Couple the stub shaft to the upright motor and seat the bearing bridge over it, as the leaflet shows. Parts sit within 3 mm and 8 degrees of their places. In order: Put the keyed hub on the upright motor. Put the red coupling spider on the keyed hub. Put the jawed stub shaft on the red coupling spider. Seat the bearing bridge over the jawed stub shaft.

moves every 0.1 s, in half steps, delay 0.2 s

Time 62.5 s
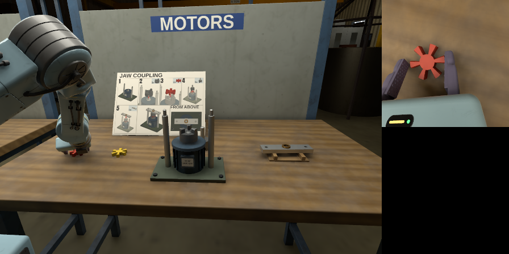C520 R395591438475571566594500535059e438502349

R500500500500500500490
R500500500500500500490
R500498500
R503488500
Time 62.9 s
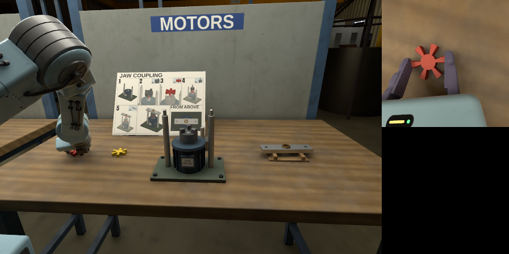C520 R395591438475571566594500535053e438502349

R511472499
R536456495500504500500
R562444495500506500500
R582438492500508500500
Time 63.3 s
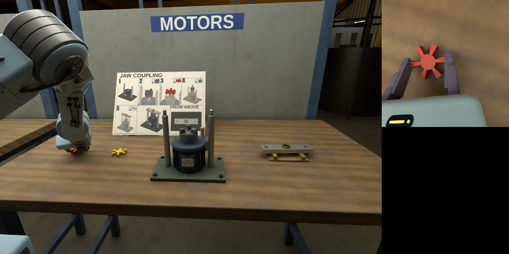C520 R397587437476571567594500534053e435496346

R589438490500508500500
R594442486500510500500
R596444483500510500500
R595446485500510500500
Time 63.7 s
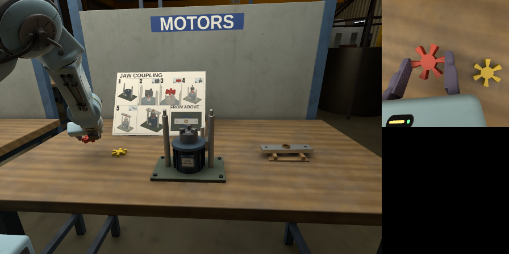C520 R414573435480570568596500528053e430484337

R596446483500512500500
R597446482500512500500
R597450482501512498500
R599452480501512498500
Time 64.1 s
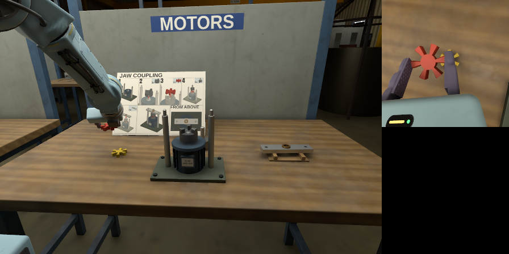C520 R435561431485570569598501520053e425477331

R600452478500512500500
R600452478500512500500
R601456480500514500500
R601460477500514500500
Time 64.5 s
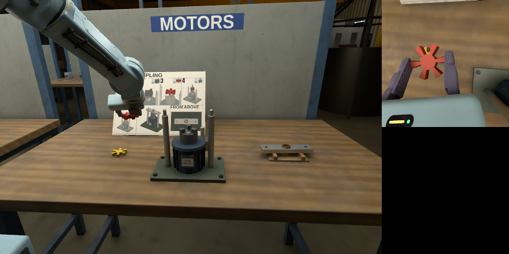C520 R457550427491570571599500512053e425476328

R604464474500512500500
R604472469500512500500
R604480464500512500500
R595498455500510500500
